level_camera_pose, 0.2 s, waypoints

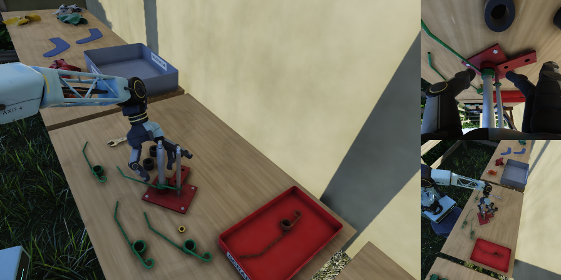R -128 644 595, 33 88 -34, 79 -6 62, 66, tips 0 -46 176, 30 112 167, 0 43 178, -30 117 163. Base. Camera 716, 6 64 77, 100 -9 0
R468661399533588466579494562066t500500500i500500500m500500500r500500500 B500500500

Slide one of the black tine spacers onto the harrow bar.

R468657412539588472567494574072t500498500i500508494m500503500r500506495
